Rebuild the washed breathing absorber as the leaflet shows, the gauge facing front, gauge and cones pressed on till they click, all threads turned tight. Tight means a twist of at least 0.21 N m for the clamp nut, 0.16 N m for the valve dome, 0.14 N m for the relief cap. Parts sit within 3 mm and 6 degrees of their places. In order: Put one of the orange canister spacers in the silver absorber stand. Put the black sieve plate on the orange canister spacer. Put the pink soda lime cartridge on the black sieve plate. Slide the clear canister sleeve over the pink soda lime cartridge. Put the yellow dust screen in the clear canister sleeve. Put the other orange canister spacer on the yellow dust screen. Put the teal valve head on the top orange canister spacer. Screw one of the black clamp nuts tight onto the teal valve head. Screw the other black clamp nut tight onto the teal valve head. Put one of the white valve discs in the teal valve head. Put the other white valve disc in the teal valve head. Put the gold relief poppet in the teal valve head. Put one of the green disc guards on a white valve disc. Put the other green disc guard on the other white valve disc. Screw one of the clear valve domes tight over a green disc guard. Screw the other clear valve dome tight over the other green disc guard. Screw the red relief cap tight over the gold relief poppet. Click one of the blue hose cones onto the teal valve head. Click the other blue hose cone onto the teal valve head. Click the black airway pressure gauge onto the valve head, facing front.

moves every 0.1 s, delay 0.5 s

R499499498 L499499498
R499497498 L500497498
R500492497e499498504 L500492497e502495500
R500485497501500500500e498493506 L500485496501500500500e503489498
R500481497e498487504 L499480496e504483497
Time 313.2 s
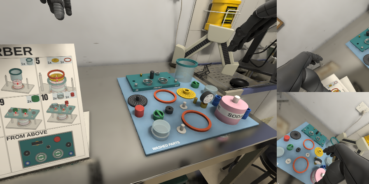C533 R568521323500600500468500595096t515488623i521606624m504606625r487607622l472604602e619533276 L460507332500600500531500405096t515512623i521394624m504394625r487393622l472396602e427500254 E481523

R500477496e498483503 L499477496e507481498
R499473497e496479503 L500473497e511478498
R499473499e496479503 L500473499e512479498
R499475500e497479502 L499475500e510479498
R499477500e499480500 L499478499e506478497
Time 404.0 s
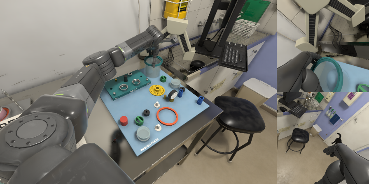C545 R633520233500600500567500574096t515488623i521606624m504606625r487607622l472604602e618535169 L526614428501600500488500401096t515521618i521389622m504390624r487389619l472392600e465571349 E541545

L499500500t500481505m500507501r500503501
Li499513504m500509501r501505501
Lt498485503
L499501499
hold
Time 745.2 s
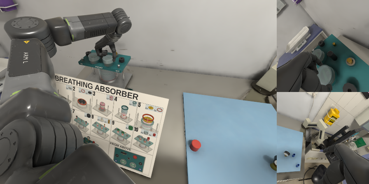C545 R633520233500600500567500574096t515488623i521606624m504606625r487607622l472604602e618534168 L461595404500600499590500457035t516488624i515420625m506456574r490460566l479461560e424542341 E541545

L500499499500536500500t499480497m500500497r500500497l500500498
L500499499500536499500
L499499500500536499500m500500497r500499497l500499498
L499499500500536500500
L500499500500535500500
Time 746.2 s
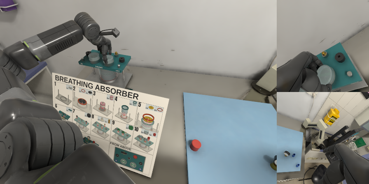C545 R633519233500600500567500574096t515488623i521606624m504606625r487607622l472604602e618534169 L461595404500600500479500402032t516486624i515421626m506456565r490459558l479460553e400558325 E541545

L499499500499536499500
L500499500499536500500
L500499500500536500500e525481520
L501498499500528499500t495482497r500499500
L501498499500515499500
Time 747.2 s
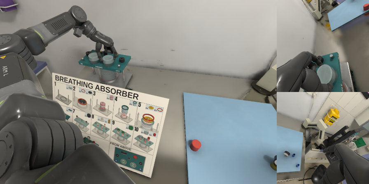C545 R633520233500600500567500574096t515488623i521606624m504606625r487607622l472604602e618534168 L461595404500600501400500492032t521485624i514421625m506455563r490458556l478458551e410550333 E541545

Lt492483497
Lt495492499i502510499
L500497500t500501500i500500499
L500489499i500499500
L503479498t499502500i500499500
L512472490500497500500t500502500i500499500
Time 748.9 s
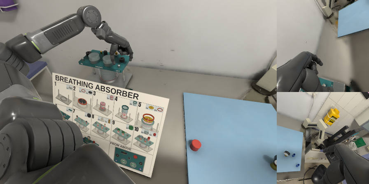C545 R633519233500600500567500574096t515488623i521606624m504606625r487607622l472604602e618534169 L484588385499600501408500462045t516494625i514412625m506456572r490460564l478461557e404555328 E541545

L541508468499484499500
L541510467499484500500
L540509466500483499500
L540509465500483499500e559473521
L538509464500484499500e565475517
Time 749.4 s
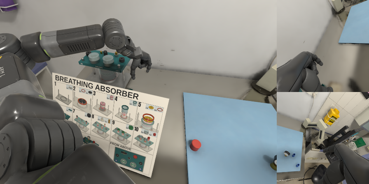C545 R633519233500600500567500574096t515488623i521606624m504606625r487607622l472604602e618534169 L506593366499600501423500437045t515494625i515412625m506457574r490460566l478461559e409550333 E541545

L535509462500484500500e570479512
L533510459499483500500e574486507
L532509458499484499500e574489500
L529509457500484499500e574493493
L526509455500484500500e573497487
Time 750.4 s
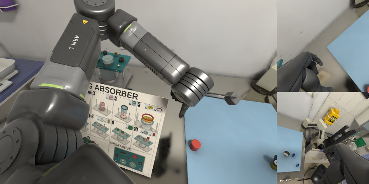C545 R633520233500600500567500574096t515488623i521606624m504606625r487607622l472604602e617534169 L543604325500600500471500404045t515494625i515412625m506457574r490460566l478461560e472528345 E541545

L505531486
L502529494
L500521499
L498510500
hold
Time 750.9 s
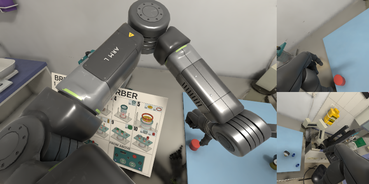C545 R633520233500600500567500574096t515488623i521606624m504606625r487607622l472604602e617534169 L554613304500600500497500400045t515494625i515412625m506457574r490460566l478461560e504533334 E541545

hold
L499499500
L499500501t500498500i500503500
L500506502t500496500i500506500
L501513504499499500500
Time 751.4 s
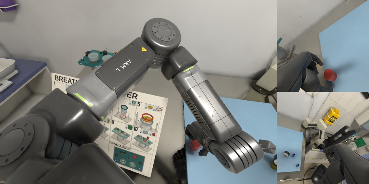C545 R632520233500600500567500574096t515488623i521606624m504606625r487607622l472604602e617534169 L555624301500600500498500400045t515494625i515412625m506457574r490460566l478461560e512542331 E541545

L501516503t500496500i500505500e505508497
L500514502t500497500i500505500e504506498
L499507500t500497500i500505500
Lt500497500i500505500
Lt500496500i500505500
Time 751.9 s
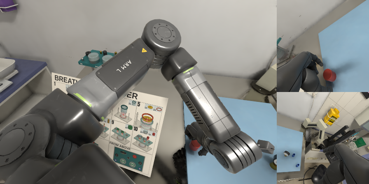C545 R633520233500600500567500574096t515488623i521606624m504606625r487607622l472604602e617534169 L556626302500600500498500400040t515492625i515416625m506457574r490460566l478461560e512543331 E541545

L499499500t500496500i500505500
Lt500496500i500505500
Lt500496500i500505500
Lt500496500i500505500
Lt500495500i500505500
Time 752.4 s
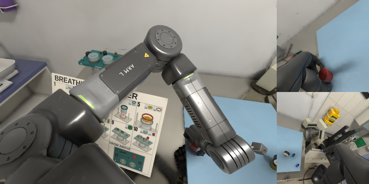C545 R633520233500600500567500574096t515488623i521606624m504606625r487607622l472604602e617534169 L556631302500600499499499400032t515487625i515424625m506457574r490460566l478461560e513546331 E541545

Lt500495500i500505500
Lt500495500i500505500
Lt500497499i500503499
Lt500493498i501507498m500500498r500500498l501500499
Lt501489498i502511497m500500497r500500497l501500497
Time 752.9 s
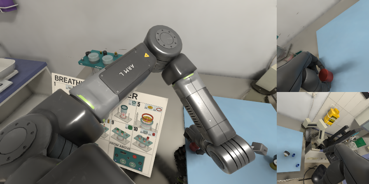C545 R633520233500600500567500574096t515488623i521606624m504606625r487607622l472604602e617534169 L556631302500600499499499400023t515481625i515431625m506457574r490460566l478461560e513546331 E541545

Lt501488498m500500497
Li502512497m500500497r500500497l501500497
Lm500500497r500500497l501499497
L498499501m500500497
L497499501m500500497r500500497l500500498
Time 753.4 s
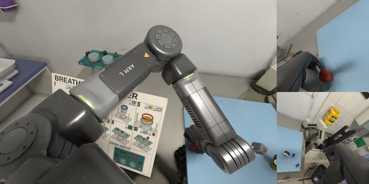C545 R633520233500600500567500574096t515488623i521606624m504606625r487607622l472604602e617534169 L556631302500600499499499400019t515479624i515433625m506457573r490460565l479461559e513546331 E541545

Lm500500497l500500498
Lm500500497r500499497l500500498
hold
Li501511497m500499497r500499498l500499499
L499494500
L498484500
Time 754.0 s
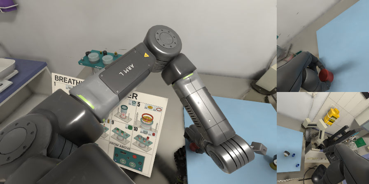C545 R633520233500600500567500574096t515488623i521606624m504606625r487607622l472604602e617534169 L556631302500600499499499400018t515479624i516433625m507456568r490460560l479460554e513546331 E541545

L493475507500499499500m500499499r499499499l500499499
L485470518500495500500
L477472529500492500500
L471478537500490500500e462483519
L468483541500489500500e458485518
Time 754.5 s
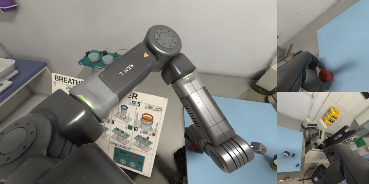C545 R633520233500600500567500574096t515488623i521606624m504606625r487607622l472604602e617534169 L556630303500600499499499400019t515479624i515433625m507456563r490459557l479459552e512545331 E541545

L468485541500489500500e457489516
L468485541500489500500e455492514
L468484541500489500500e456492510
L467485542500489501500
L468485542500489501500
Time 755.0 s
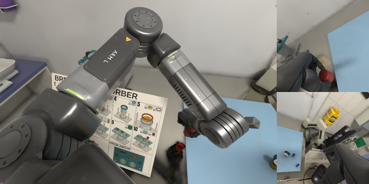C545 R632520233500600500567500574096t515488623i521606624m504606625r487607622l472604602e617534169 L547617314501600500509499400019t515479624i515433625m507455562r490458556l478458551e499536339 E541545

L468485542501488500500
L468485542501489500500e458497501
L467485542500489500500e461497498
L468484541500489500500
L468484542500488500500
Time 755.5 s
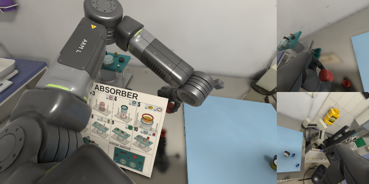C545 R633520233500600500567500574096t515488623i521606624m504606625r487607622l472604602e617534169 L531609337501600499529499404019t515479624i515433625m507455562r490458556l478458551e474532346 E541545

L468485542501488501500
L468485541501489501500
L468485541501489500500e479500495
L469485541500489500500
L469484542500489500500
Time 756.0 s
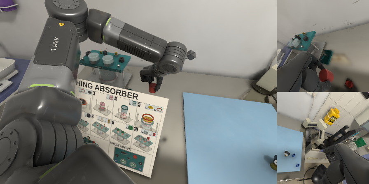C545 R633520233500600500567500574096t515488623i521606624m504606625r487607622l472604602e618534169 L515601359501600499549499413019t515479624i515433625m507455562r490458556l478458551e452531347 E541545

L469484541501489500500
L469485541501489500500
L469485541501489500500e500497499
L469485541501489500500
L469484541501489500500
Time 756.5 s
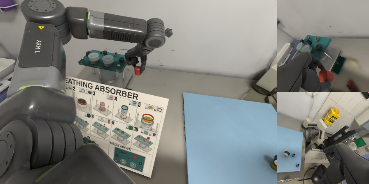C545 R633520233500600500567500574096t515488623i521606624m504606625r487607622l472604602e618534169 L499594382501600499566499425019t515479624i515433625m507455562r490458556l478458551e439533345 E541545

L470485539500489501500
L473491535500490501500
L478501530501493500500
L485510522501496500500
L493516510
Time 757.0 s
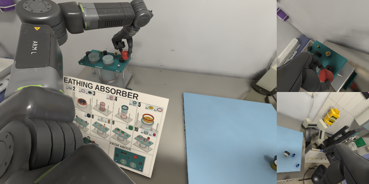C545 R633520233500600500567500574096t515488623i521606624m504606625r487607622l472604602e618534169 L482586405501600499580499440019t515479624i515433625m507455562r490458556l478458551e438533344 E541545

L499514502
L500506499
hold
hold
hold
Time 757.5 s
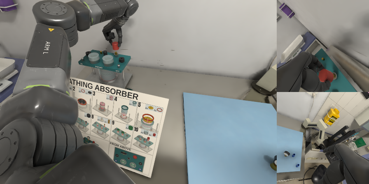C545 R633520233500600500567500574096t515488623i521606624m504606625r487607622l472604602e618534168 L469584423501600499588498453019t515479624i515433625m507455562r490458556l478458551e445535347 E541545

hold
hold
L500498498
hold
hold
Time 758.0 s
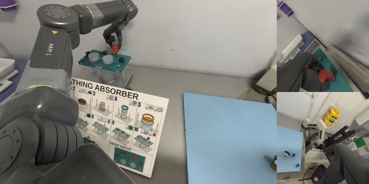C545 R633520233500600500567500574096t515488623i521606624m504606625r487607622l472604602e618534168 L469588424501600499588499453019t515479624i515433625m507455562r490458556l478458551e445537347 E541545

L500499499
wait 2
L500501500500499501500
L499503500
L499504500500500501500
L498504500500500501500
L499504499
L499504499
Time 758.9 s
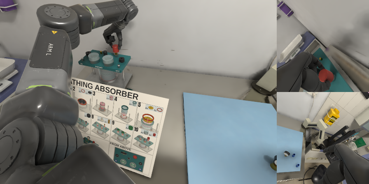C545 R633520233500600500567500574096t515488623i521606624m504606625r487607622l472604602e618534168 L469588424501600499589499454019t515479624i515433625m507455562r490458556l478458551e445537347 E541545

L499504499
L500504499
L500503499
L500503499
L499504499
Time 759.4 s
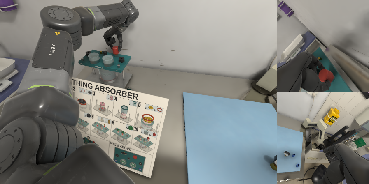C545 R633520233500600500567500574096t515488623i521606624m504606625r487607622l472604602e618534168 L469591424499600499589500454019t515479624i515433625m507455562r490458556l478458551e446538347 E541545

L500505499
L500504499
L500503499
L500499499
hold
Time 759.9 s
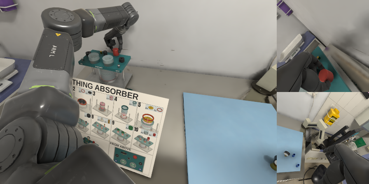C545 R633520233500600500567500574096t515488623i521606624m504606625r487607622l472604602e618534168 L469594424499600499589500454019t515479624i515433625m507455562r490458556l478458551e446539348 E541545

hold
L500499499
hold
hold
L500499500500513500500
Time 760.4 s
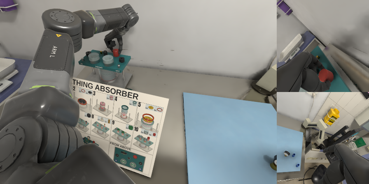C545 R633520233500600500567500574096t515488623i521606624m504606625r487607622l472604602e618534169 L469595424499600499589501454019t516478624i515433625m507455562r490458556l478458551e446540348 E541545

L500499500500527500500
L500499499500533499500
L500499500499533499500
L500499500499533499500
L501499500500532500500
L501499500500532500500
L501499500500533499500
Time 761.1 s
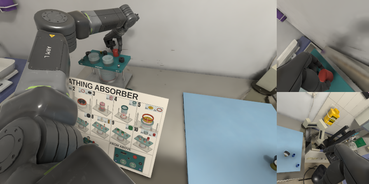C545 R633520233500600500567500574096t515488623i521606624m504606625r487607622l472604602e618534169 L469595424499600499578501438019t516478624i515433625m507455562r490458556l478458551e439540347 E541545

L500499499500533499500
L500499499500530499500
L501499500500519500500
hold
Lt498488498r500499499
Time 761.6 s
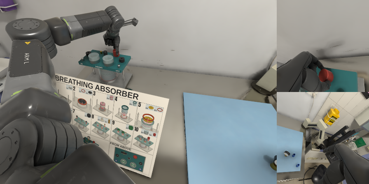C545 R633520233500600500567500574096t515488623i521606624m504606625r487607622l472604602e618534169 L469595424498600499529499404019t516478624i515433625m507455562r490458556l478458551e424544342 E541545

hold
hold
hold
L500498506500500499500t500494499i501506499
L500497512501500498500t501500500i500501500
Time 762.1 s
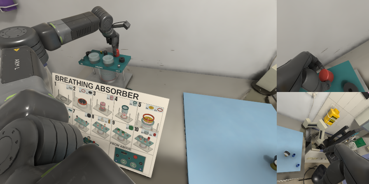C545 R633519233500600500567500574096t515488623i521606624m504606625r487607622l472604602e618534169 L469595424499600499487499401019t517479624i515434625m507455562r490458556l478458551e418547339 E541545

L494497514t500499499i500497500
L488499515t500495499i500494500
L489499519t498493499i500495500
L496499521i500496501
L506499520t502495500i499490501m500501504r500501504l500501503
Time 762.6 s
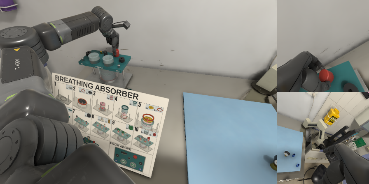C545 R633520233500600500567500574096t515488623i521606624m504606625r487607622l472604602e618534169 L469595425499600499488499401021t515481625i515435625m507455562r490457556l478458551e419547339 E541545

L514499516500500500500t504500500i499488500m500502507
L520499508t505502500i500490500m500501508r500502507l501502506
L522499499t506503501m500501507r500501504
L519498489t508505501m500500505r500500502l500500503e501495500
L513499482t508508501i500499500r500500502l500500502
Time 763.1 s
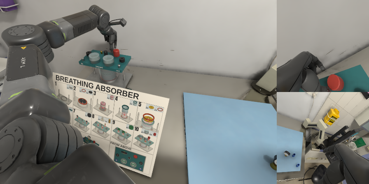C545 R633519233500600500567500574096t515488623i521606624m504606625r487607622l472604602e618534169 L466594433500600500487500401032t512490624i515431625m507455562r490457556l478458551e423547341 E541545

L503500478t505511500r500500502
L494500479t501511500l501501502
L487500484t498507500r500500502
L483500491t497504500
L483500500t496500500
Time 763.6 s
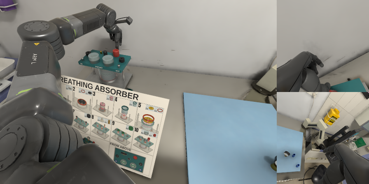C545 R633520232500600500567500574096t515488623i521606624m504606625r487607622l472604602e618534168 L474594436501600500487500401029t515482624i515418626m507457573r490459563l478460557e430545343 E541545

L485499508t496497500
L491499514t497495500
L497499517t496492500
L506499518t499490500
L513499516t502490500
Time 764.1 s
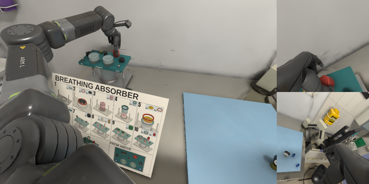C545 R633520233500600500567500574096t515488623i521606624m504606625r487607622l472604602e618534169 L471595428500600500488500401043t519495625i515418625m507457574r490459565l479461559e421547340 E541545

L519499509t505490500
L522499500t508493500
L521499490t510499501e502494500
L516499483t510505501
L506500479t507511501
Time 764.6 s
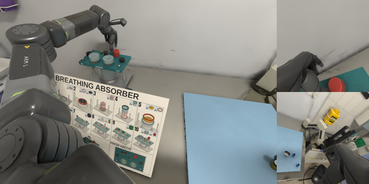C545 R633520233500600500567500574096t515488623i521606624m504606625r487607622l472604602e618534169 L466595435500600500487500401043t510495624i515418625m507457574r490459566l479461559e425547342 E541545

L495500479t503512501
L486500484t499511500
L484500489t497508500
L488501487t494506500
L494501484t493502500
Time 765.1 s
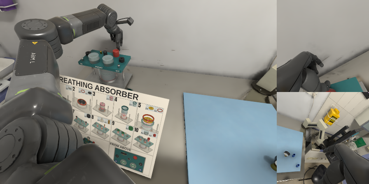C545 R633520232500600500567500574096t515488623i521606624m504606625r487607622l472604602e618534168 L474595434500600500487500401027t517479624i515418625m507457574r490459566l479461559e428544343 E541545

L499499488t496497500
Lt498495500
hold
Lt500497500
hold
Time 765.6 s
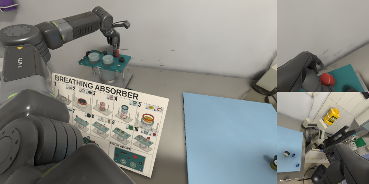C545 R633519233500600500567500574096t515488623i521606624m504606625r487607622l472604602e618534169 L470595426500600500488500401041t519493624i515418625m507457574r490459566l479461559e419547339 E541545

hold
L501499507
L501498515500499501500
L495497515500496501500
L488498512500492500500
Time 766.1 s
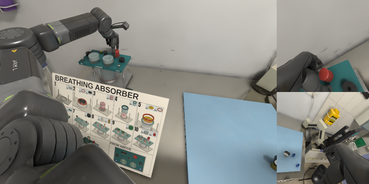C545 R633520233500600500567500574096t515488623i521606624m504606625r487607622l472604602e618534169 L469595424501600500487500401037t515490624i515418625m507457574r490459566l479461559e416548338 E541545

L486499513501490500500t499495500
L490499517501490500500t499492500
L498499519501489500500t501490500
L506499517500489500500t503489500
L513499511500490500500t505491500
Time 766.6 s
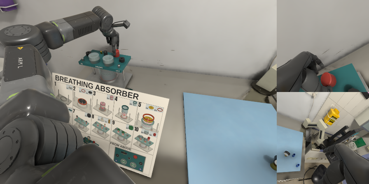C545 R633520233500600500567500574096t515488623i521606624m504606625r487607622l472604602e618534169 L469595428500600499490499401041t516493624i515418625m507457574r490459566l479461559e420546340 E541545

L516499503501490500500t506495501
L515499494501489500500t506501501e510492503
L512498487500489500500t505505501e505492501
L507498482500489500500t503509501
L501500479500489501500t500511500
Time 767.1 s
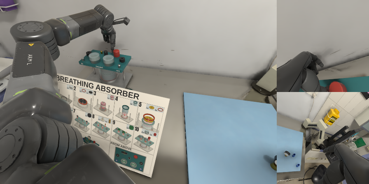C545 R633519233500600500567500574096t515488623i521606624m504606625r487607622l472604602e619534169 L465595436500600499509499400036t511488624i515418625m507457574r490459566l479461559e428545343 E541545

L492500479500489501500t498511500
L486499482500489500500t496510500
L481499489500490500500t493507500
L479499496500490500500t493502500
L480500503500490500500t493498500
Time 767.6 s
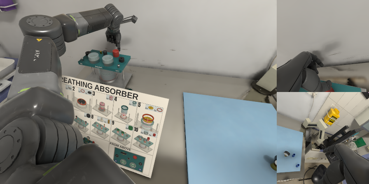C545 R633519233500600500567500574096t515488623i521606624m504606625r487607622l472604602e618534168 L471595434500600500527500404028t520480624i515418625m507457574r490459566l479461559e432542344 E541545

L482500509500490500500t495494500
L489500514500490500500t497492500
L496499516500490500500t500490500
L504499514500489500500t504490500
L511499511500489500500t507492500
